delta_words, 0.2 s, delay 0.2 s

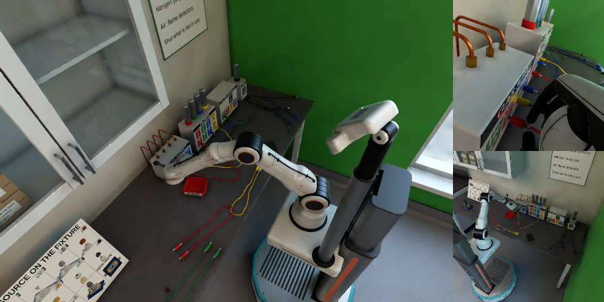R -320 1167 941, -24 93 26, 51 -11 85, 6, tips 21 47 153, 26 86 156, 9 63 90, -14 61 80, -31 59 73. Base. Camera 2049, -5 73 68, 100 7 0

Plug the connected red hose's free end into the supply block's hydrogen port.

R right 1 up 1 tipaway 0 close 4t503504502i500497501m500499515r500495513l501496512 B500500500
